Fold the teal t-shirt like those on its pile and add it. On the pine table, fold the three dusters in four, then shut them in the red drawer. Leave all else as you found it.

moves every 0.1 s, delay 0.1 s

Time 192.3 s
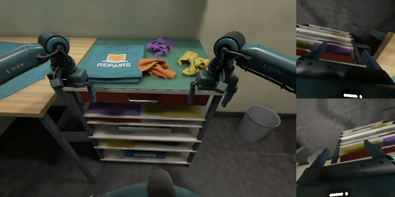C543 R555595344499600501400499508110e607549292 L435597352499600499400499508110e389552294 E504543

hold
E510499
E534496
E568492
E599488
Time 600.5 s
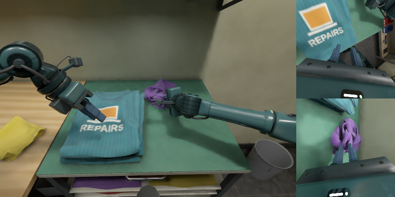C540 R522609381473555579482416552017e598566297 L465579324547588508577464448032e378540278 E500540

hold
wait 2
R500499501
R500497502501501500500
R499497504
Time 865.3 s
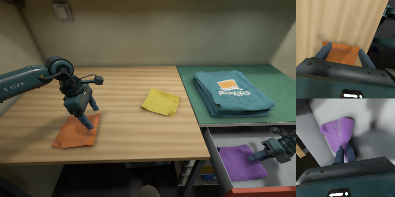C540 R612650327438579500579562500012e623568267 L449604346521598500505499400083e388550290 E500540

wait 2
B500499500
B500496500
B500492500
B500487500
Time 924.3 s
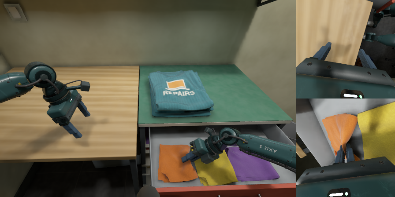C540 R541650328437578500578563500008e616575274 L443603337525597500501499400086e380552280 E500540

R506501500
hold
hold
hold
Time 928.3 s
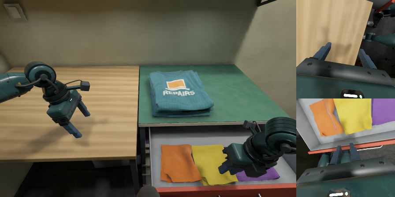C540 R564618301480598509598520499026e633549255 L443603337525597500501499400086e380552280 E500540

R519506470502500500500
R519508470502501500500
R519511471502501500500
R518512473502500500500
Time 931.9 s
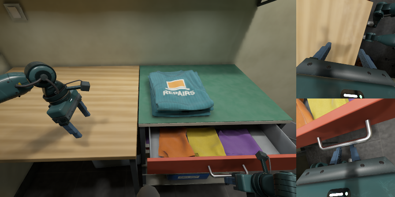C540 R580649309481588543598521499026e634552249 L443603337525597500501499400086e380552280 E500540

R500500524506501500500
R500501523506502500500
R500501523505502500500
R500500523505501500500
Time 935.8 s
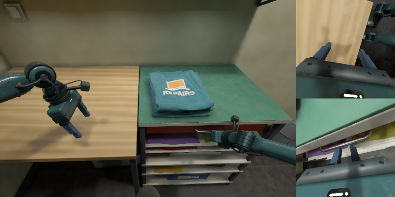C540 R579650361485573566598521500026e620572270 L443603337525597500501499400086e380552280 E500540

R500498503
R500498503
R500498504
R501498505
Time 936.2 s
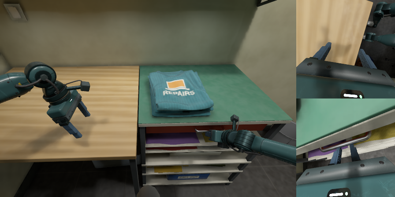C540 R579650362485573566598521500026e620572270 L443603337525597500501499400086e380552280 E500540

hold
hold
R500498503 L500500500500500500503
R500498500500501500504 L500499499500500500504
R500498493 L499497496
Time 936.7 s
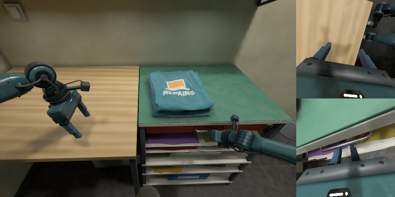C540 R579650362485573566598521500026e620572270 L443603337525597500501499400089e380552280 E500540

R500497486499500501506e507494492 L499495494
R501498479e509493490 L499495492
R501500478498500500511 L499496492500500500504
R501499475495499500500 L499495491
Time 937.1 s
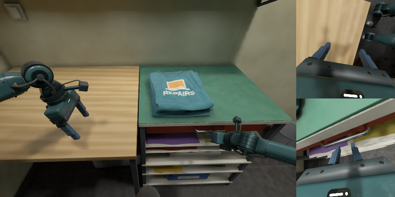C540 R579649357484574566598521500033e622570268 L442601334525597500501499400090e379551279 E500540

R503494474493499500513 L498494489500500500503
R505489472492499500500 L498494488
R506486470492498500514 L498493487500500500503
R508482470492498500500 L498493485
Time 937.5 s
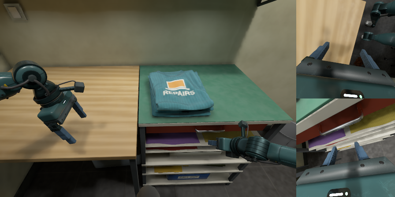C540 R580646345484580558598521499055e627564262 L442599330525597500502500400097e377550275 E500540

R508481470492498500514 L498494485500500500503
R508480473492498500500 L498495487
R508481476491498500512 L498496488
R508480477490498500500 L498496488
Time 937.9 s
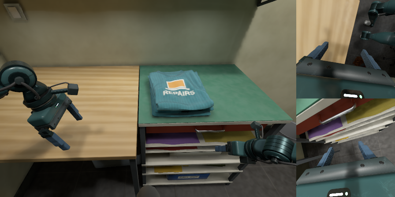C540 R584637332482586548598521499077e632554254 L441596323525597500502500400103e374548271 E500540

R508478478491498501511 L498496488500500500504
R508477479491498501500 L498496488
R509476480490498500511 L498497488
R509474481490498500500 L498497489
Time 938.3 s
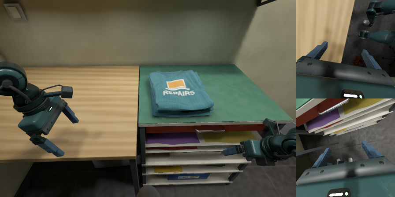C540 R587628322480592535598521499097e635547246 L440594318524597501502500400107e372547266 E500540

R509474483491498500505 L498497490
R507481488494498500500 L499498492
R504488494496499500500 L499499495
R501494497
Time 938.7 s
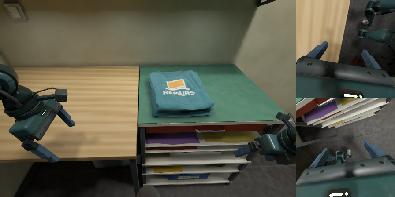C540 R591617314480595523598521500110e636542240 L439593314525597501502500400107e371546263 E500540

hold
hold
hold
hold
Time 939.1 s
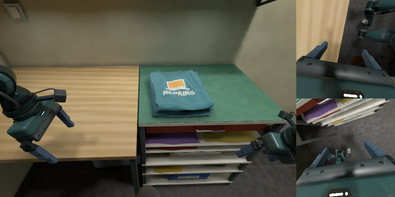C540 R591616314480596521598521499110e636542239 L439593313525597500502500400107e371546262 E500540

hold
hold
hold
hold
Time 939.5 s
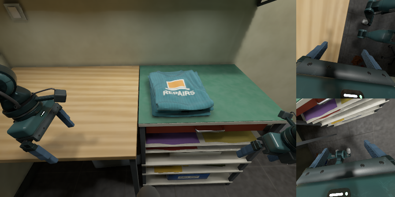C540 R591616314480596521598521499110e636542239 L439593313525597500502500400107e371546262 E500540

hold
hold
hold
hold
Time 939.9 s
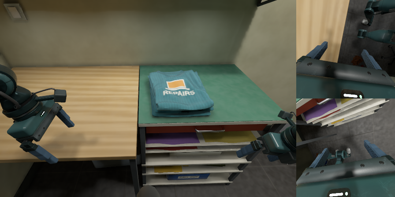C540 R591616314480596521598521499110e636542239 L439593313525597500502500400107e371546262 E500540

done
